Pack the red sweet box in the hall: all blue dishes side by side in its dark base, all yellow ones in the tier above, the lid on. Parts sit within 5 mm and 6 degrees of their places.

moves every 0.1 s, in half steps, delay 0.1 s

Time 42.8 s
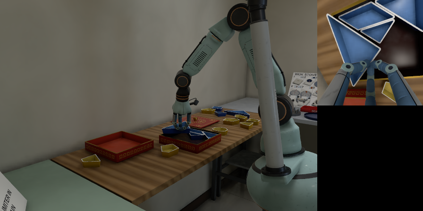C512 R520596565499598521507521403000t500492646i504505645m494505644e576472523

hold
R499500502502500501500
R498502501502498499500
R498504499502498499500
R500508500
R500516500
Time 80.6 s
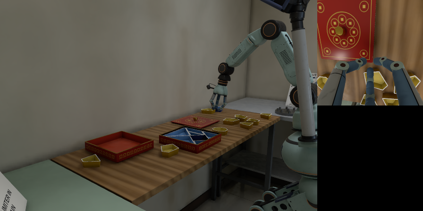C512 R589592671481598502595518527020t500482647i516509646m485509646e645478617

R545502616499536498500
R544502615498536499500
R542504615498536499500
R544504615498538499500
R543506611498536499500
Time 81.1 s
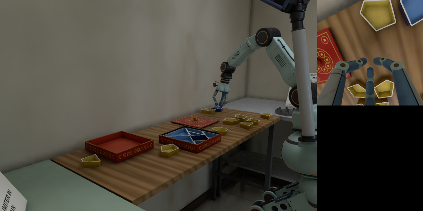C512 R601593703483598505598517492020t500482647i516509646m485509646e645488633

R542508613498536499500
R543510611498534501500
R538512597498530501500
R531514579500526500500
R520516557500518500500
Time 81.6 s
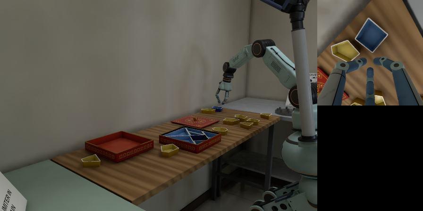C512 R613595731485599506591517461020t500482647i516509646m485509646e647504650

R511516536500512500500
R508512517
hold
hold
R498498499
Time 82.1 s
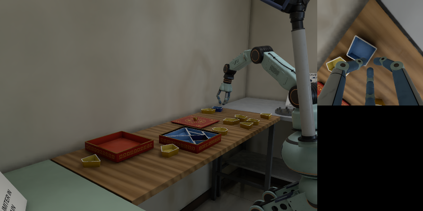C512 R616598738485599507587516454020t500482647i516509646m485509646e648509654

R498500501
R499508502
R500516500
R500524500
R500528500
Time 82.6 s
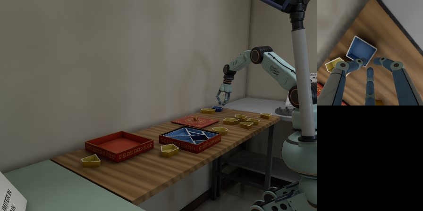C512 R615600738485599508588516455020t500482647i516509646m485509646e648509654

R500532500
R500532500501500502500
R500526500
R500516500500500500500
hold
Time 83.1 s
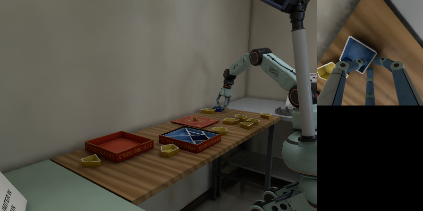C512 R615608738485598508587517455020t500482647i516509646m485509646e647513656

hold
Rt500505500i496498500m504498500
hold
Rt500505500i496498500m504498500
Rt500505500i496498500m504497500
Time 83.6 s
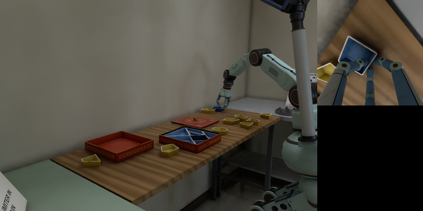C512 R615609738485599508588517455013t500486647i513507646m488507647e647513656

Rt500505500i496498500m504497500
Rt500506500i496498500m504497500
Rt500500499i495497500m500499500
Ri495497500
Ri495496499m500500499
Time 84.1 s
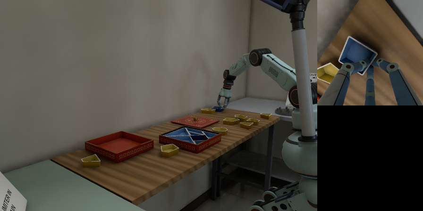C512 R615609738485599508588517455006t500489647i508506647m490506647e647513656

Rt500508497i494496496m507496496
Rt500516493i486491489m517490490
R500498500t500523487i478486481m524486482
R500482500t500523486i477485479m524485481
R499460496500498500500t500522487i477485480
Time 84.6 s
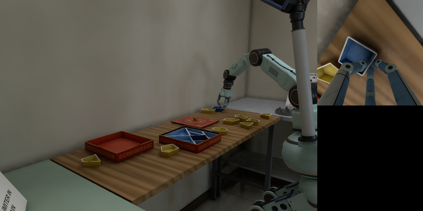C512 R615608738485599508588517455000t500491646i505504646m494505645e647512655

R490440477500492500500
R479432453500484500500
R467452421500472500500
R457478397500462500500
R452494388498460499500
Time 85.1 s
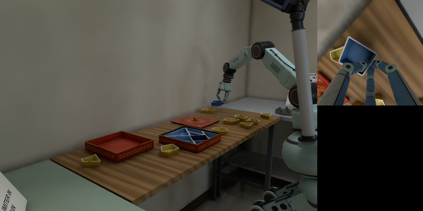C512 R611595728484598506592517466000t500492646i505505646m494505645e647501647

R450498385498458499500
R452500388498458499500
R452500386498460499500
R452500388498460499500
R452500388498460501500
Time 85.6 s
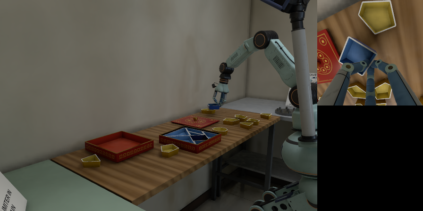C512 R597594696483599500599517504000t500492646i505505646m494505645e643487630

R452500388498458501500
R452500388500458500500
R450500385498458499500
R450500387498460501500
R450500385498460501500
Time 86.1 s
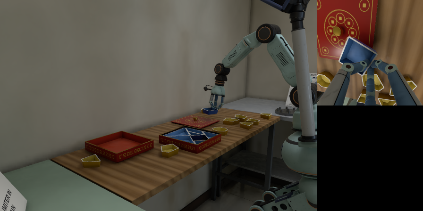C512 R582594662485599493588517545000t500492646i505505646m494505645e640480615

R453500388498460499500
R450500387498458499500
R448500387498458501500
R450500385498458501500
R452500388498460501500
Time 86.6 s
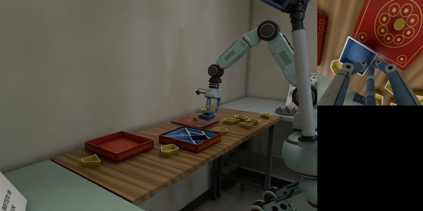C512 R568594630489599487564517575000t500492646i505505646m494505645e636478605

R451500389498460501500
R448498387500460500500
R450498387500460500500
R450500387498460501500
R449500389498460501500
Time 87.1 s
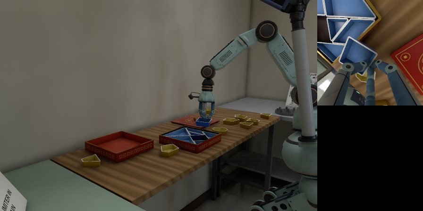C512 R556594602494599485534516593000t500492646i505505646m494505645e629480599

R452500392498462501500
R456502401498466499500
R462502417498470499500
R472504441498478501500
R484504460498486501500
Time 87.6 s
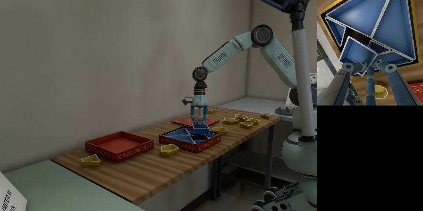C512 R543595572501599483499517599000t500492646i505505646m494505645e617487588

R491502481
R497502495500498500500
hold
hold
R500502500496500501500
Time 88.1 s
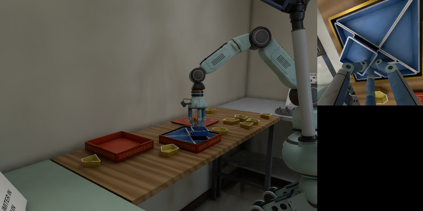C512 R541595568501599483494517598000t500492646i505505646m494505645e615488586

R501506498494500500500
R501512498496500499500
R500516500
R500520500
R500524500
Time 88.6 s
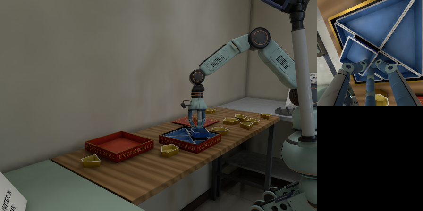C512 R541598568501598480494520598000t500492646i505505646m494505645e614490587

R500520500
R500514500
R501508496513500499500
R500504494525500500500
R500500492530500504500
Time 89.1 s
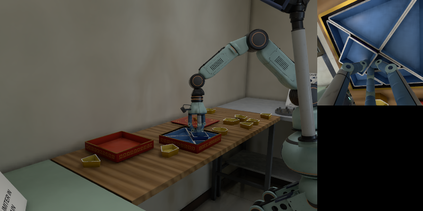C512 R541603568502599486494514599000t500492646i505505646m494505645e612491584

R500500494528500503500
R499500496516500500500
R501500498506500500500
hold
hold
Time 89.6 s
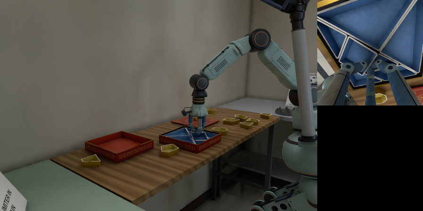C512 R541603567501600503494497600000t500492646i505505646m494505645e612491581

Rt500516490i482488486m518488487
Rt500506497i494496496m506496496
Rt500499500i501500500m499500500
Rt500497500i503502500m497502500
Rt500496500i504502500m496502500
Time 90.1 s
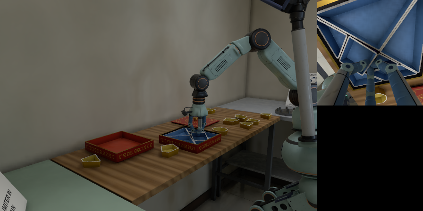C512 R541603567501600503494497600003t500489647i506506646m493506646e612491581

Rt500492499i508504500m493503500
hold
Rt500496500i506502501m495502501
Rm497501501
Ri502500500
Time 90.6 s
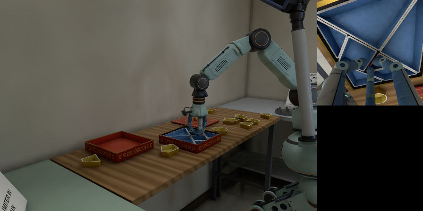C512 R541603567501600503494497600019t500482647i515509647m486509646e612491581

R499500502
R499500504
R498498506
R501488504
R501476502
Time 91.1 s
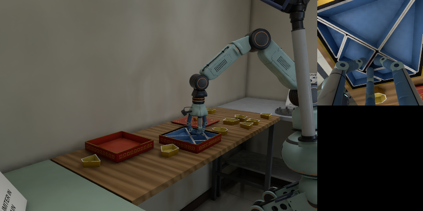C512 R541602568501600503494497600020t500482647i516509646m485509646e613491581

R500462500
R500452500
R500448500
R498452499
R493470496
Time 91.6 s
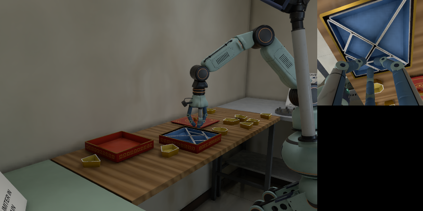C512 R541591568500600503494497600020t500482647i516509646m485509646e616487582

R486492492
R484502491
R485502494
R493500496
hold
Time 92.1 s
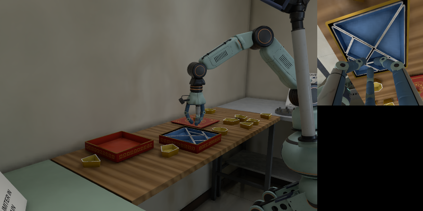C512 R538588566501600503494497600020t500482647i516509646m485509646e615488580

R498500499
hold
hold
B500503500
B500508500
B500514500
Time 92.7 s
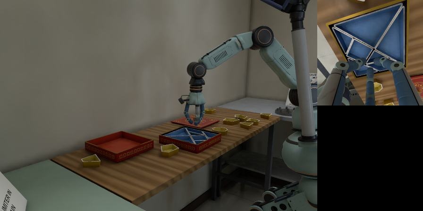C512 R537588566501600503494497600020t500482647i516509646m485509646e615488580

B501520500
B501525500
B501529500
B501531500
B501534500
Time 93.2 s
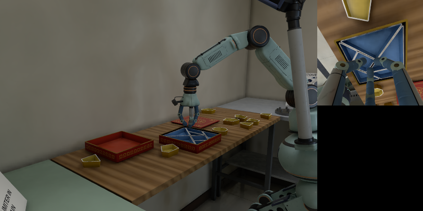C512 R527588555501600503494497600020t500482647i516509646m485509646e604488569

R500500500 B501535499
B501535499
B501534500
B501532500
B501531500
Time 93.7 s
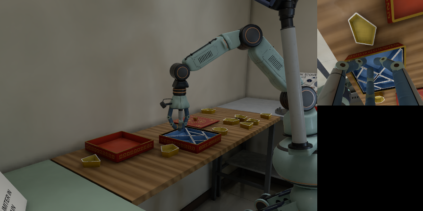C512 R514588542501600503494497600020t500482647i516509646m485509646e591488556

B501527500
B501523500
B500518500
B500512500
B500507500
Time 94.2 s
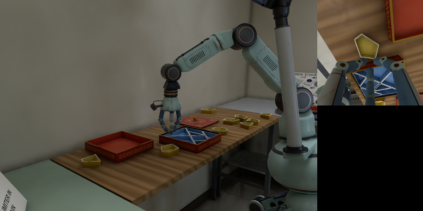C512 R505589533501600503494497600020t500482647i516509646m485509646e583488548

hold
hold
hold
hold
hold
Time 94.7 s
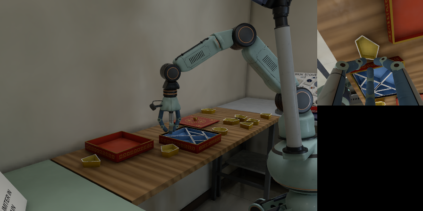C512 R505588533501600503494497600020t500482647i516509646m485509646e582488547

R487500511494508500500t500491500i508504500m491505500
R470500525487518501500
R451502543481528501500
R435502557474538503500
R424504568467546506500
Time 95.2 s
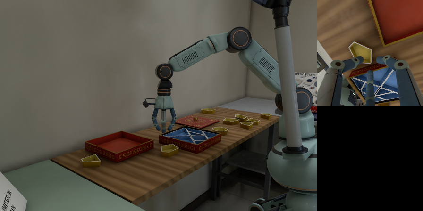C512 R497588540499600491511509599037t500473647i523513646m477514646e579492551

R416506575464552509500
R413510576465554513500
R416514573468552518500
R427520563474544518500
R443524551481536516500
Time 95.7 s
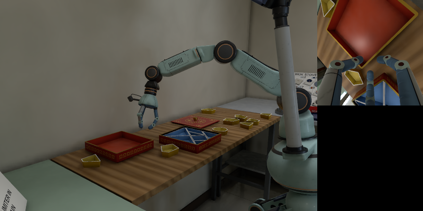C512 R472592561476591465553542574039t500473647i524513646m476514646e569507567

R462526533486524513500
R479526517494514509500
R492516506
R498506501499502502500
hold
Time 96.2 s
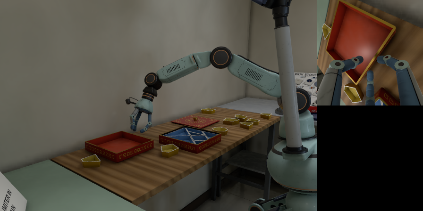C512 R466596566466587463559550564039t500473647i524513646m476514646e567511570

hold
R504508493
R507516488500498500500
R507526489
R503532495
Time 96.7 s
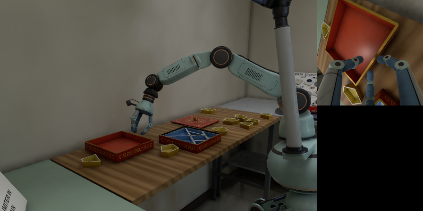C512 R467600564466587463558550564039t500473647i524513646m476514646e567511570

R501534498
R500532500
R502528501
R502522501
R500516500
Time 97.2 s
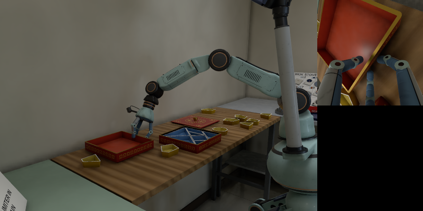C512 R468608564466587463558550564039t500473647i524513646m476514646e566515570

R498510499
R500506500
hold
R500500500
Rt500505500i496498500m504498500
hold
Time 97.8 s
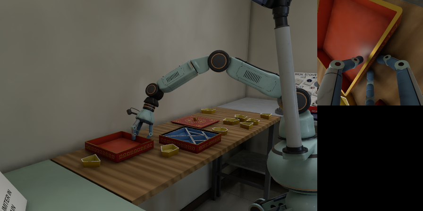C512 R468609564466587463558550564039t500473647i523513646m476514646e565515570

Rt500505500i496498500m504498500
Rt500505500i496498500m504497500
Rt500505500i496498500m504497500
Rt500505500i496498500m504497500
Rt500505500i496498500m504498500
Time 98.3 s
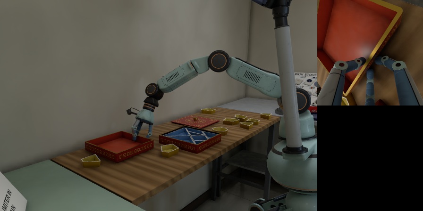C512 R468609564466587463558550564024t500481647i518510647m482510647e565515570

Rt500505500i496497500m504497500
Rt500505500i496497500m505497500
Rt500500499i495496500
Rt500500499i494496499m506496499
Ri494495499m506495499
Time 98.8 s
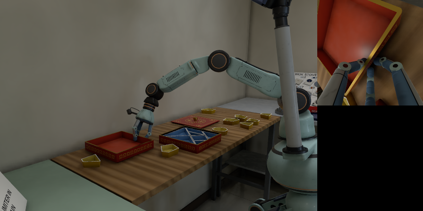C512 R468609564466587463558550564017t500485648i514510648m486510648e565515570

Ri494495499
Ri495495499m505495499
Ri494495499m506495499
Ri494495499
Rt500507497i493494495m506495496
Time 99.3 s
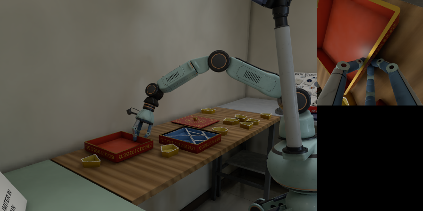C512 R468609564467587463558550564010t500482648i508507648m492506648e565515570

Rt500518491i481487485m518488486
Rt500527484i471481473m528482474
Rt500529482i470480470m531480471
Ri470480471m530481472
hold
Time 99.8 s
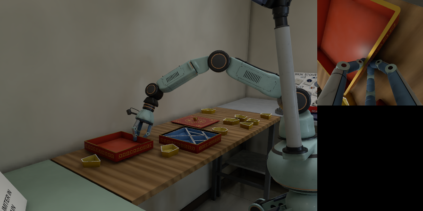C512 R468609564467587464558549565004t500484647i505505646m495505646e565516570

hold
hold
R504486501
R510472503
R527458507
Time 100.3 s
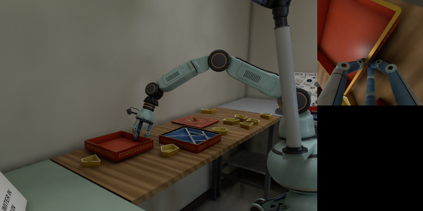C512 R469607564467587464559549565004t500484646i504505646m495505646e566513570

R546448512497500503500
R564454515
R576464516
R582474518
R584478520
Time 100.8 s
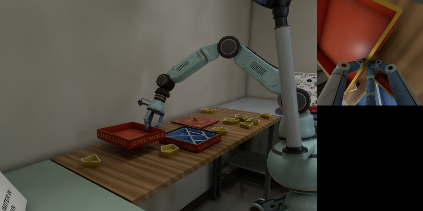C512 R486597568466587464558549565004t500485646i504505646m495505646e580496571

R586484519496498501500m529481472
R586488519
R586490519498498499500
R585490521
R585492521
